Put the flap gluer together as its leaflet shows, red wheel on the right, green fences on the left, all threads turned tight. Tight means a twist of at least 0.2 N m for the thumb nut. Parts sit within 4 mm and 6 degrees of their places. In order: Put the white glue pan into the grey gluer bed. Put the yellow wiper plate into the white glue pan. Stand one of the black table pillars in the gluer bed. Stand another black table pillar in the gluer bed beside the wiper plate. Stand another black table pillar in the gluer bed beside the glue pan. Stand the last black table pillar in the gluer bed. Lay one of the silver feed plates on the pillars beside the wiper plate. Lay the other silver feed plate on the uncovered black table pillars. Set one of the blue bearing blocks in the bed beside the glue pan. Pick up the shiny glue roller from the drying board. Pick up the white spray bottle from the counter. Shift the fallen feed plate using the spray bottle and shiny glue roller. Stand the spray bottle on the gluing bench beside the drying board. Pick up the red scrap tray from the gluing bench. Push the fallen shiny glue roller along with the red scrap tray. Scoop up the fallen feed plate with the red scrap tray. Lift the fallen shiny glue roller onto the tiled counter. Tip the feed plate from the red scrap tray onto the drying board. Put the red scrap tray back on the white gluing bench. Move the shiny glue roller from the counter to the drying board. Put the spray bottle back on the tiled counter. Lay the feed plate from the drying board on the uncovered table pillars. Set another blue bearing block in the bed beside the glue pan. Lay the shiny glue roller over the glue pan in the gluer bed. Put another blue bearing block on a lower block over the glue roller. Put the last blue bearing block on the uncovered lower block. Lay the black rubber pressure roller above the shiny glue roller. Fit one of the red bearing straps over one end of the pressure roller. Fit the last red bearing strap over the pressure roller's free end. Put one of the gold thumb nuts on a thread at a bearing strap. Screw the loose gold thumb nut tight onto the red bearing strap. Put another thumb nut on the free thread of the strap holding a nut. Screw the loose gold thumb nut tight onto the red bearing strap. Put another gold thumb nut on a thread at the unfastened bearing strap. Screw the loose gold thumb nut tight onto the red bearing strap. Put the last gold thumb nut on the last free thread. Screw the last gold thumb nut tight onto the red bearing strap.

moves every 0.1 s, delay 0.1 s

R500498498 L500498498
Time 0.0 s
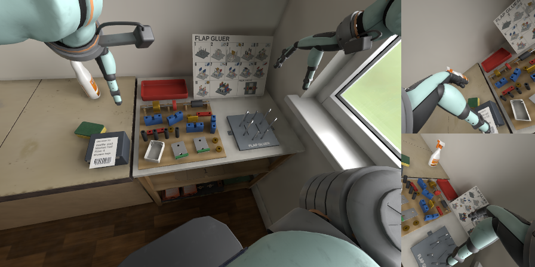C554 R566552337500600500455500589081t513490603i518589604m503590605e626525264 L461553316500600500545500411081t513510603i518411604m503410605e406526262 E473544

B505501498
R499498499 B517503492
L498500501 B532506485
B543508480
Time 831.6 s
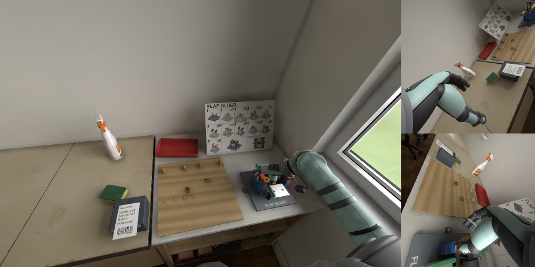C541 R571639335500600500413500549035t513514605i518561606m503561605e612605257 L384569265500600500486500401064t513499604i517422606m503423605e376553176 E478536

R495499518t500506500
R500498514t497506500
R502499507t493503500
Rt495501500
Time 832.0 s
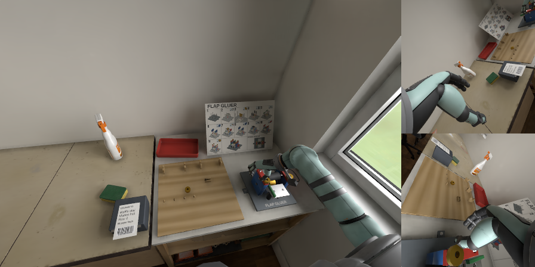C541 R568639341500600500413500549027t516521605i518561606m503561605e611605263 L384569265500600500486500401064t513499604i517422606m503423605e376553175 E478536

Rt496499500
hold
Rt497497500
Rt498496500
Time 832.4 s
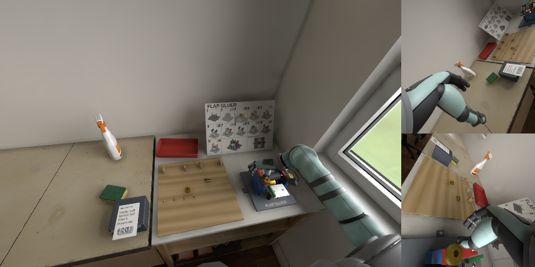C541 R568639341500600500413500549026t512522604i518561606m503561605e611605264 L384569265500600500486500401064t513499604i517422606m503423605e376553175 E478536

Rt498495500
Rt498495500
R508499502t499494500
R517499506t499494500
R524500503t497491501
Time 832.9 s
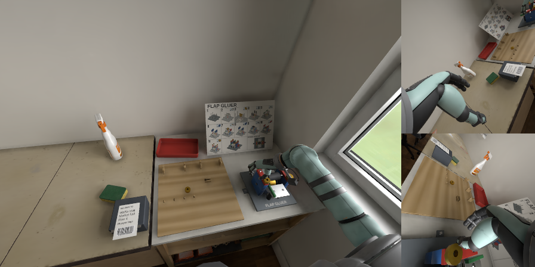C541 R569639342500600500413500549025t513523604i518561606m503561605e611605264 L384569265500600500486500401064t513499604i517422606m503423605e376553175 E478536

R527500495t498489501e505497491
R516500487t500490501
R499499482t502499500
R489499482t502503500
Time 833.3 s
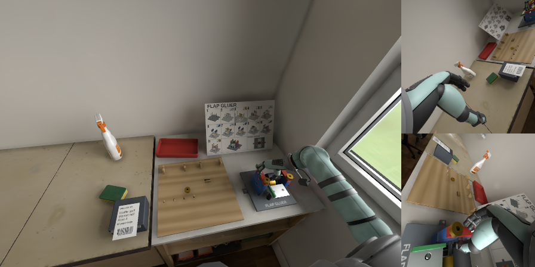C541 R577639340500600500413500549034t510514604i518561606m503561605e613604260 L384569265500600500486500401064t513499604i517422606m503423605e376553175 E478536

R485499487t502504500
R484498495t501504500
R483498504t501504500
R488499512t500506500
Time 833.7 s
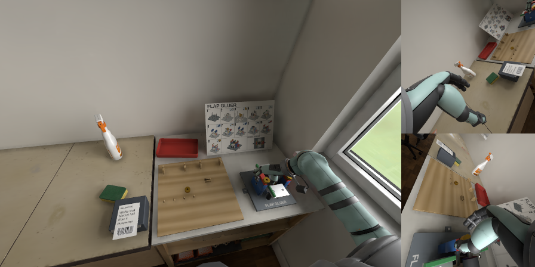C541 R572639335500600500413500549034t513514605i518561606m503561605e613605257 L384569265500600500486500401064t513499604i517422606m503423605e376553176 E478536

R496499518
R506498518t495505499e496501516
R516499514t492503499
R524501506t491498500
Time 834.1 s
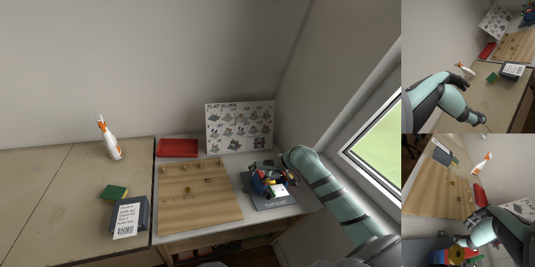C541 R569639341500600500413500549026t519522604i518561606m503561605e611605264 L384569265500600500486500401064t513499604i517422606m503423605e376553176 E478536

R528501497t490492501
R518501487t494488502
R501499481t498492501
R490499482t502497500
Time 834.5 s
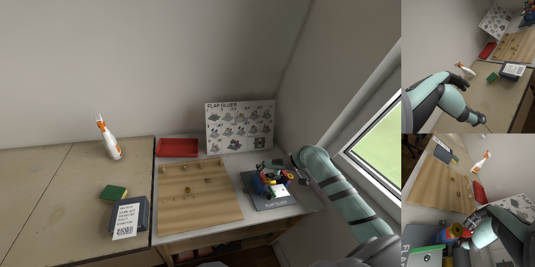C541 R577639340500600500413500549027t510521604i518561606m503561605e613603260 L384569265500600500486500401064t513499604i517422606m503423605e376553175 E478536

R486499487t504500500
R483498495t505502500
R482498504t504504500e493506508
R487498513t502506500
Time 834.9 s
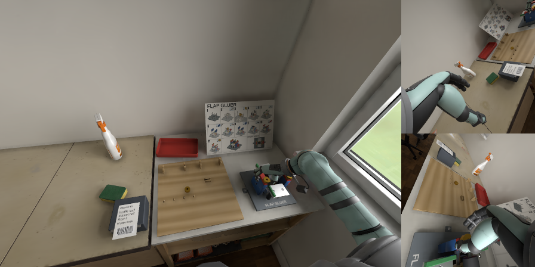C541 R572639335500600500413500549034t513514605i518561606m503561605e613604257 L384569265500600500486500401064t513499604i517422606m503423605e376553176 E478536

R496499518
R506499517t497504500
R516500513t493502500
R524500506t492498500
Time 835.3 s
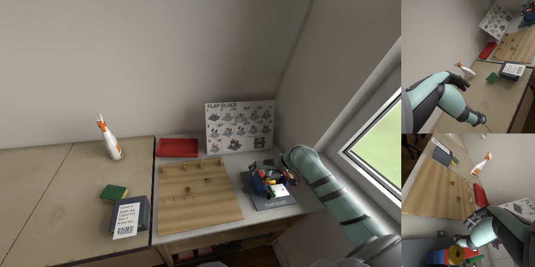C541 R569639341500600500413500549026t519522604i518561606m503561605e612605264 L384569265500600500486500401064t513499604i517422606m503423605e376553176 E478536

R529500497t490492501
R518501487t493488501
R502500481t496489501
R497499484t501496500e499503487
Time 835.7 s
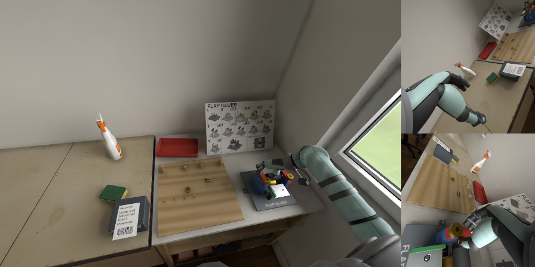C541 R577639340500600500413500549027t511521604i518561606m503561605e614603260 L384569265500600500486500401064t513499604i517422606m503423605e376553175 E478536

R501499491t503500500i500497499m500498500
Ri500493500m500495500
R502499500t502501500i500494500
Rt501500500i500495500m500495500
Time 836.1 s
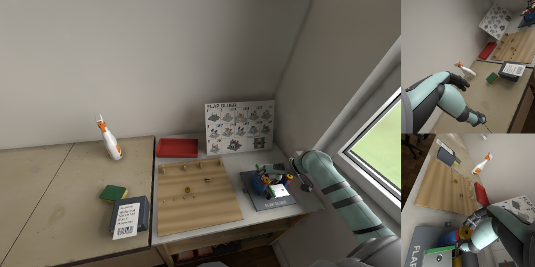C541 R577639336500600500413500549028t512518604i518558605m503559605e614604257 L384569265500600500486500401064t513499604i517422606m503423605e376553176 E478536

Ri500498500m500495500
Rm500495500
Rm500495500
Rt501504500i500495499m500499500
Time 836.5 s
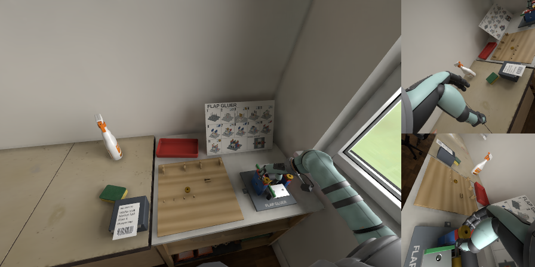C541 R577639336500600500413500549024t512518604i518556606m503554606e614604257 L384569265500600500486500401064t513499604i517422606m503423605e376553175 E478536

R501499499t501512498i499491497m501497498
Rt502519495i499486495m501495497
Rt502521494i499484494m501493497
hold
R501498499500501500500t502520494i499483494m500492497
